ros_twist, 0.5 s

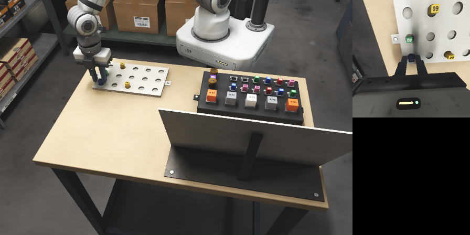R 529 -197 35, 0 -1 -100, -38 93 -1, 24. Base. Camera 1002 433 679, -54 -36 -76, -53 85 -2

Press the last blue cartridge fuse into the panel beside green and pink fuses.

twist: {linear: {x: -0.002, y: -0.001, z: -0.008}, angular: {x: 0.00, y: 0.00, z: -0.02}}
gripper: {position: 0.000}
cmd_vel: {linear: {x: 0.000, y: 0.000}, angular: {z: 0.000}}
